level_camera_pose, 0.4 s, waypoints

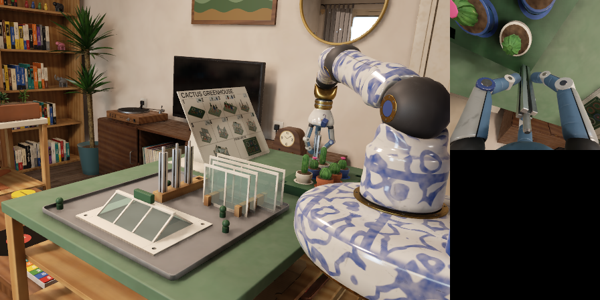R 342 322 1307, -2 100 1, -80 -2 60, 21, tips 0 -17 146, 17 10 146, -16 9 146. Base. Camera 410, 1 25 97, 100 -6 0
R586580577498600501420498560021t500500500i500500500m500500500 B500500500

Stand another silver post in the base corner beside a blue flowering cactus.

R586577577498600501420498560031t500494500i503502500m495503500
